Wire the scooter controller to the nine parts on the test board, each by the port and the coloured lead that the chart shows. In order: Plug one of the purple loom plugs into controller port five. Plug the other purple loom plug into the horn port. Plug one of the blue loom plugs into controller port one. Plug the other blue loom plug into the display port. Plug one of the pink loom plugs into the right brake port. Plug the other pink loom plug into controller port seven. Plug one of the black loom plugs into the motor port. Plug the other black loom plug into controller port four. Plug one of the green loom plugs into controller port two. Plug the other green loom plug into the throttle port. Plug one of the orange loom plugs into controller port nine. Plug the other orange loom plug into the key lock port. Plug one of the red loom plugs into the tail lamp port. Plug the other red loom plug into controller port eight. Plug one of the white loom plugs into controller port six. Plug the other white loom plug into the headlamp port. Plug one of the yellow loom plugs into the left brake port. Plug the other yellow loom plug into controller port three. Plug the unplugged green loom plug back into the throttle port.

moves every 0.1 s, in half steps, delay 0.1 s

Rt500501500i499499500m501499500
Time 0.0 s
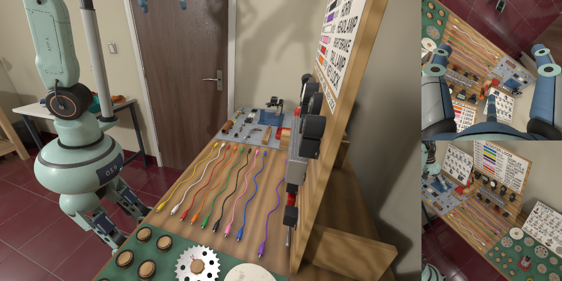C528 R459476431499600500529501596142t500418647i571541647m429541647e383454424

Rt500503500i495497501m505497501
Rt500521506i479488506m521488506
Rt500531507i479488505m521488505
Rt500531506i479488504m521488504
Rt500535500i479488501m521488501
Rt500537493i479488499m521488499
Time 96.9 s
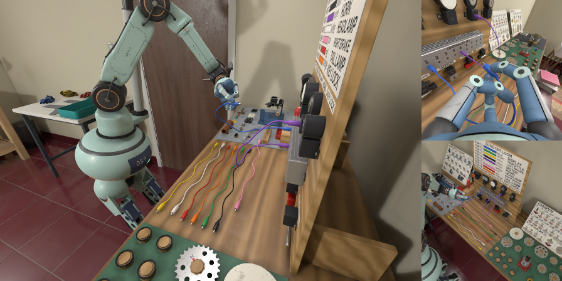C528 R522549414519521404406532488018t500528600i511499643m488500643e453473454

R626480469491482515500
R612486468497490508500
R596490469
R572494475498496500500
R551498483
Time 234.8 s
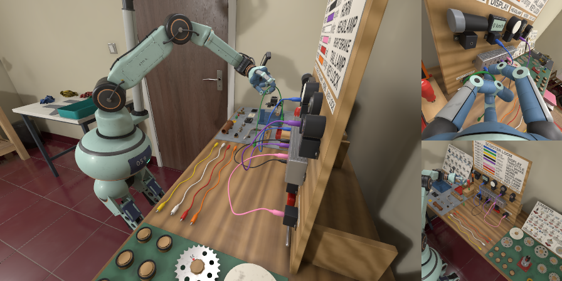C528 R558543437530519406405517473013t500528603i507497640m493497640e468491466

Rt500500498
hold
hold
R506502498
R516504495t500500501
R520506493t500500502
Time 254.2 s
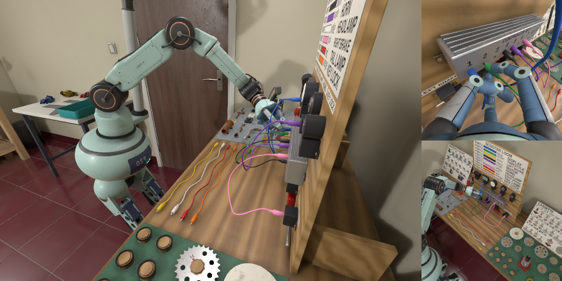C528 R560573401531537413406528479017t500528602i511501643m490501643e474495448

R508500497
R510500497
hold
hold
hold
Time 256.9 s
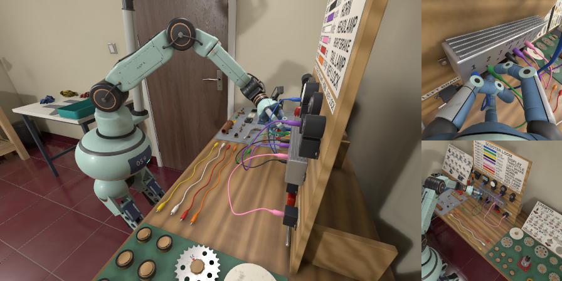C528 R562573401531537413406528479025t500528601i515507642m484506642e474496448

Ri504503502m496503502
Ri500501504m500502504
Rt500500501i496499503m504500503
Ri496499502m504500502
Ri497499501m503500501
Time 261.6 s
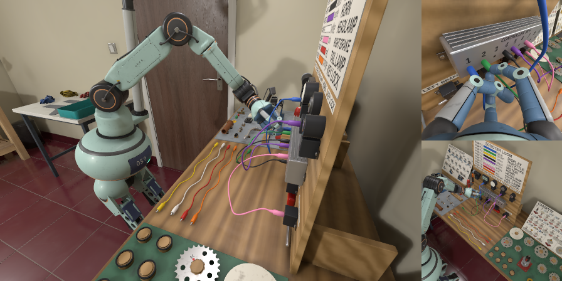C528 R559573402540533414410533471013t500528601i508500642m492500642e472492448

hold
Rt500500501i508505499m492505499
hold
Rt500500499i508505499m491505499
Rt500500498i512507502m488507502
Ri505505504m495505504
Ri501504504m500503504
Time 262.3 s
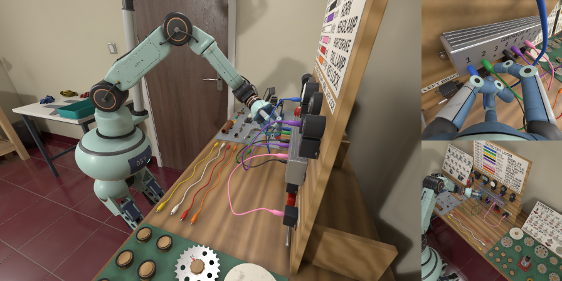C528 R559573402540533414410533471026t500528601i516505641m483506641e471492448

Rt500500501i497502503m504501503
Ri497501502m503500502
Rt500500502m501500502
hold
R500500502
Rm501500500
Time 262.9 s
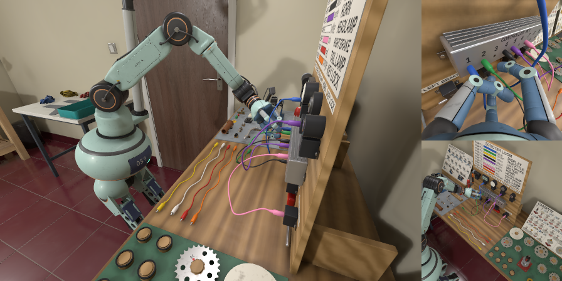C528 R559573402540533414410533471029t500528602i517510646m483509646e471492448

R498498504
R491492517
R482486537
R470478562
R462470583500498500500
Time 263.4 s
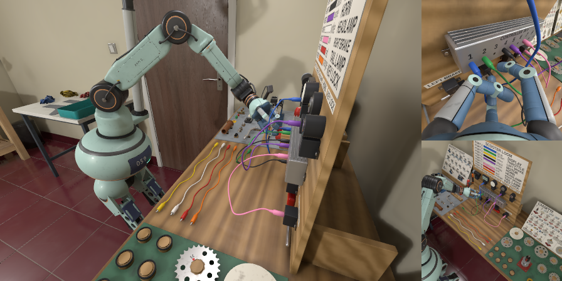C528 R557571406540533414410533471028t500528602i516510646m483509647e470490450

R456470593504486506500
R452472593513472513500
R449480580521462521500
R448490562528454526500
R447496546532452526500
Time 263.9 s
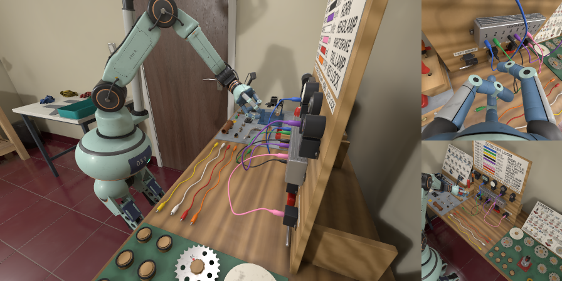C528 R545565430552544426414529457028t500528602i516510646m483509647e455475455

R440500536536450524500
R434504533538450523500
R430508531538448522500
R430514527537450518500
R429522523537454516500
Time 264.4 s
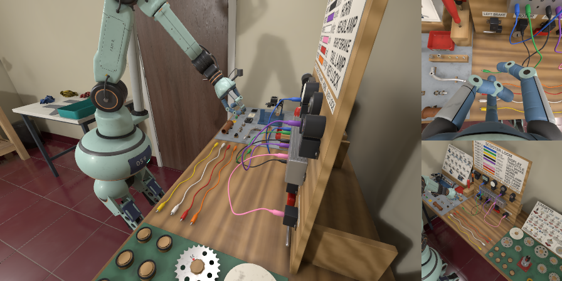C528 R530566442563572472435530431028t500528602i516510646m484509646e430459445

R445522516529466514500
R472514508517480507500
R490510503510488501500
R486512503510490501500
R480514503512490501500
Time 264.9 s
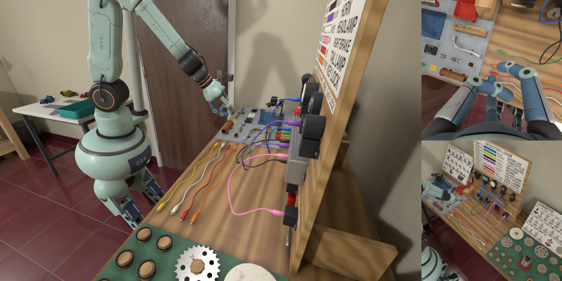C528 R518570447560580505452541423028t500528602i516510646m484509646e421457441

R482512503510490503500
R484512503510490503500
R484512505510490503500
R472524506520486505500
R456542507537478508500
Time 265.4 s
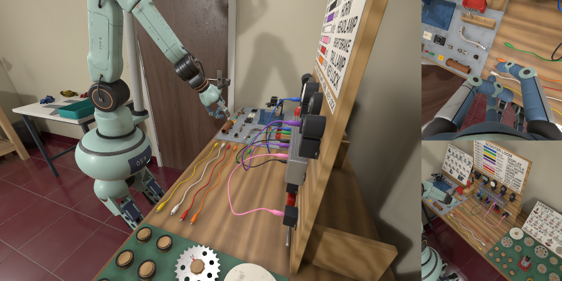C528 R514573448557580518458548423028t500528602i516510646m484509646e422457440

R448560506547478509500
R446574504549484513500
R460580497541490513500
R483582489525496512500
R519572479511500509500
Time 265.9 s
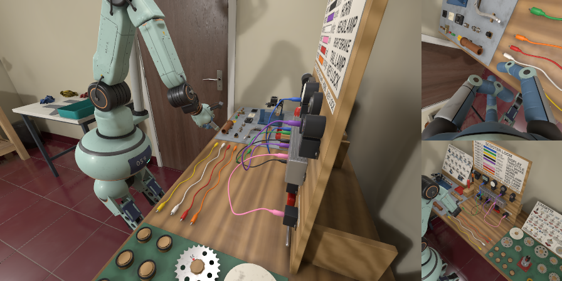C528 R501590450544570556463571440028t500528602i516510646m484509646e440466428

R556558466
R585542456
R601526451
R603516453
R593510460
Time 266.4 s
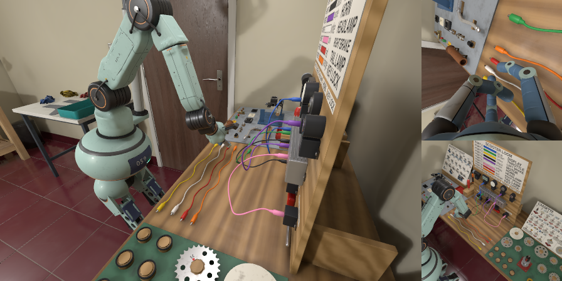C528 R517605441541569559460572443028t500528602i516510646m484509646e458482419

R578508469
R559508478
R537506487
hold
R502500500498500500500
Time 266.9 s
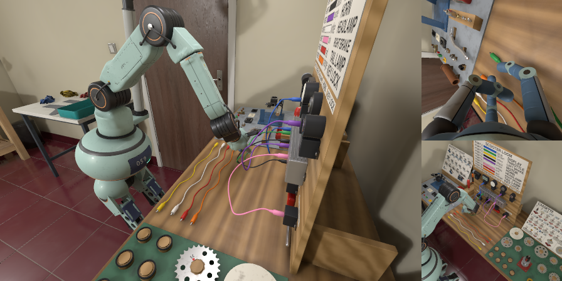C528 R535607433541569559460572443028t500528602i516510646m484509646e465492416

R500498500
hold
hold
hold
R513508513500498500500
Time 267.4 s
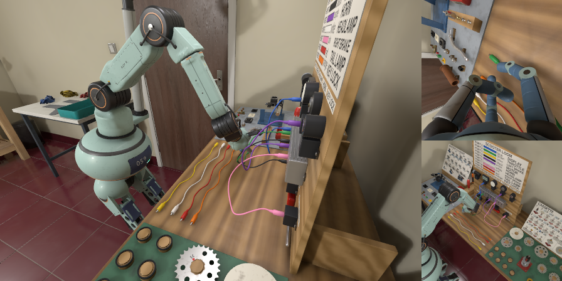C528 R536607433541570559460572443028t500528602i516510646m484509646e465492416

R526516526500496500500
R528524530500494500500
R522528523500494500500
R511528513
R502522504
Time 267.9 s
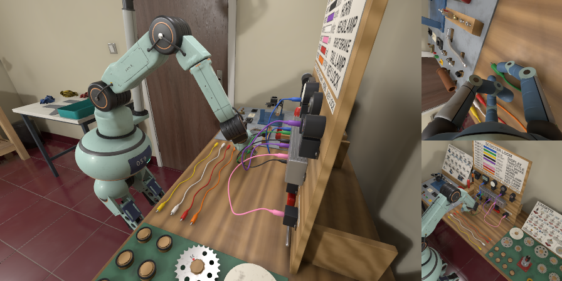C528 R541613439538570560463572441028t500528602i516510646m484509646e470497418

R500518500
R500516498
R500512500
Ri501502502m500502501
Ri502505503m500505502
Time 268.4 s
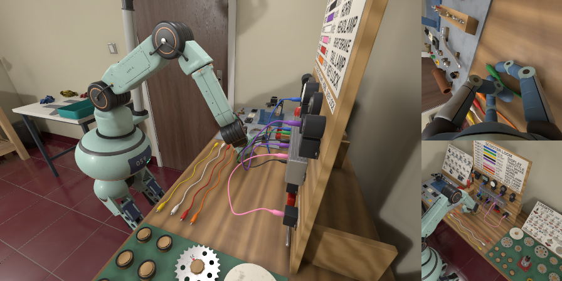C528 R541616439539570560463572441026t500528602i516507646m484507646e472500417

Ri502508504m500508502
Ri489499500m511500500
Ri481493489m519493489
Ri482493489m518493489
Ri486497491m513497491
Ri487501494m512501494
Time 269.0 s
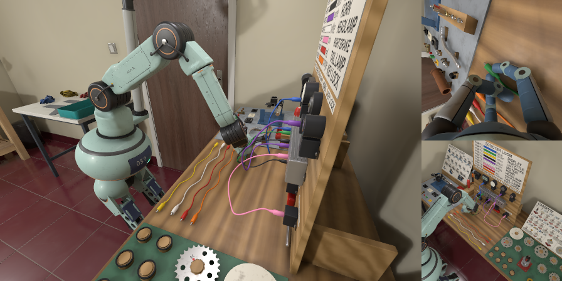C528 R541617439538570560463572441019t500528602i511502644m488503644e472501417

hold
Ri488501495
hold
hold
hold
hold
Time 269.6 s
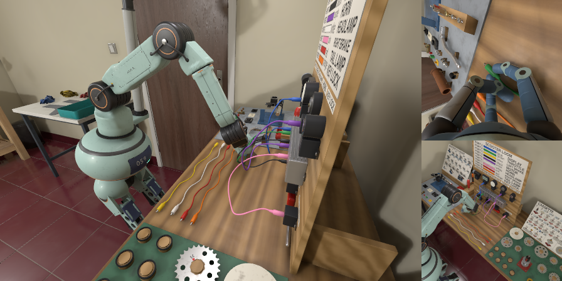C528 R541617439538570560463572441019t500528602i511504644m488505644e472501417

hold
R500500498
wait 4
Ri488496496m512496497
Rt500500498i482493488m518492488
hold
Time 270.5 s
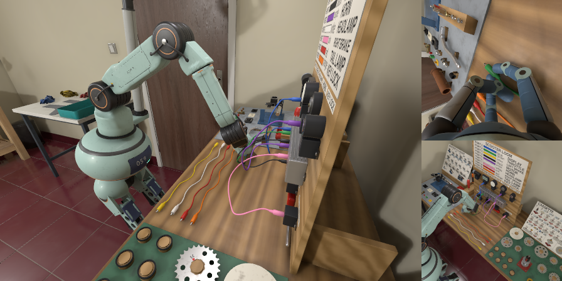C528 R541617439539570560463572441019t500528603i511504645m488505644e472501417

Ri482495488m518495488
Ri483499491m517499491
hold
Rt500500501
hold
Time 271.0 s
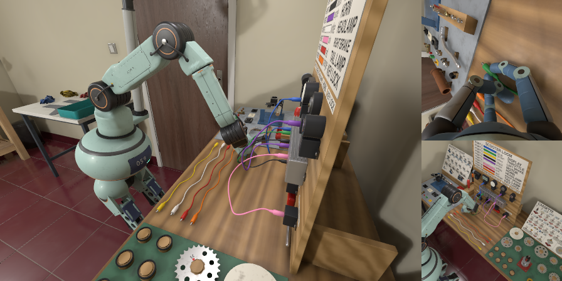C528 R541617439538570560463572441018t500528600i511499643m488500643e472501417

hold
R492488499
R480476499
R459474513
R438476528
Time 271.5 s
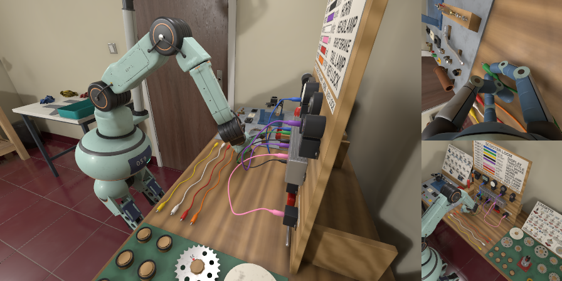C528 R538614439539570560463572441018t500528602i511499643m488500643e470498417

R419476546502500504500
R410476558503504510500
R416468560499512514500
R435456553495522514500
R462440537491532509500
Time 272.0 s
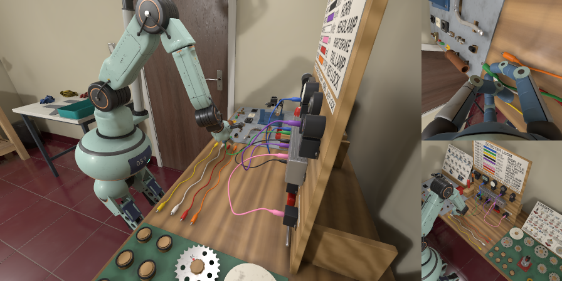C528 R517606452538573557454569444018t500528601i511499643m488500643e461483424

R489426521488540503500
R514416503488548499500
R534412492490552497500
R547412483494558496500
R556416474500562496500
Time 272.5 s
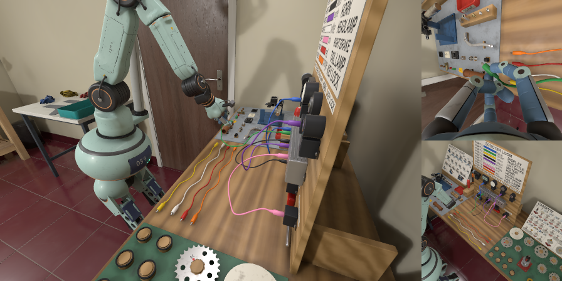C528 R519584454557577529432564463018t500528602i511499643m488500643e439464437

R562426470506562500500
R566432465512560501500
R570436463516560503500
R572440461520560505500
R573444457522556504500
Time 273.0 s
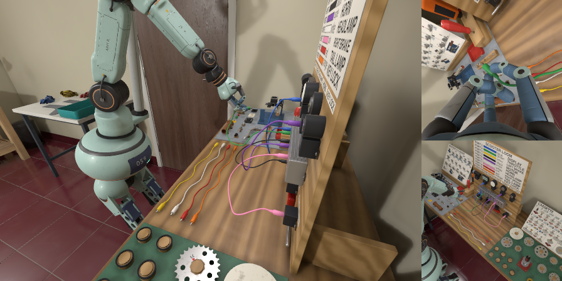C528 R536565444564576501424564513018t500528601i511499643m488500643e430460441

R579442453524552502500
R585442446518538497500
R588438442511524491500
R577440449504512494500
R561448458
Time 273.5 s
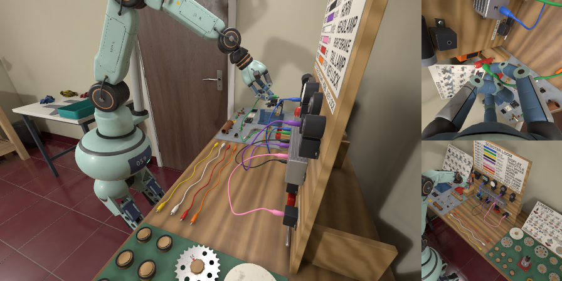C528 R558550431564577491436559549018t500528602i511499643m488500643e438464440

R550464469
R539486479500500498500
R523496490
hold
hold
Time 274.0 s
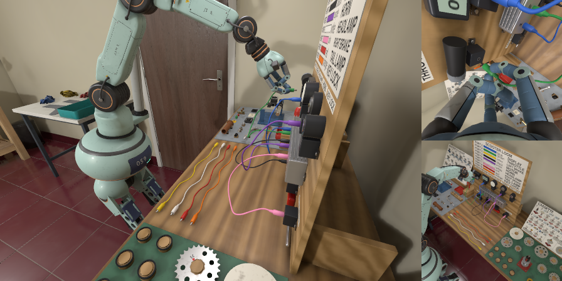C528 R568543425564576491436559549018t500528601i511499643m488500643e446468438

hold
hold
hold
R504502498500502500500
R506502498500502502500
